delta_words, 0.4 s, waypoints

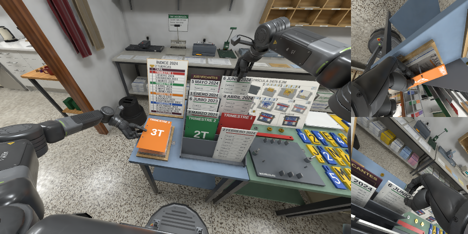R 317 283 559, -1 100 -10, 15 10 98, 14, tips 15 33 124, 24 61 125, 6 61 125, -10 40 66, -22 39 59. L -175 535 414, 99 -1 -16, 1 -99 13, 0, tips 15 -38 124, 25 -48 125, 6 -51 125, -10 -43 56, -22 -42 51. Base. Head 8 45. Camera 600, 0 71 70, 100 0 0

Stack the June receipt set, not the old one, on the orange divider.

R left 1 up 1 near 5 tipnear 3 tipleft 1 close 13t500506501i500493501m500491500r500500500l500500499 L down 11 tipaway 2 tipleft 11t502483493i497509496m499507496r500500500l501501500 B500499500
